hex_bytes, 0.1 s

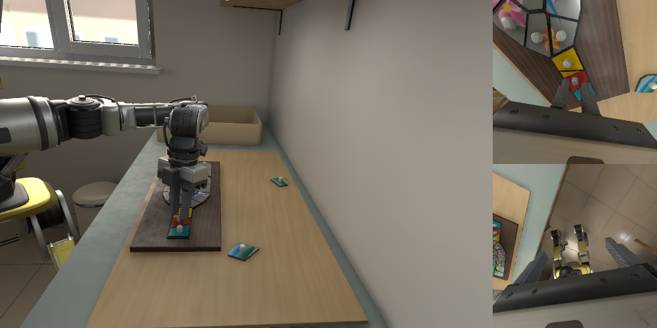R -459 99 300, 0 100 0, -71 0 -71, 110. L -131 375 570, -7 99 -10, 83 0 -56, 22. Base. Camera 431, 3 39 92, 100 -7 0

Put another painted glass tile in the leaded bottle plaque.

80080080080080080000080C8767B28107FE8BAB25800800800
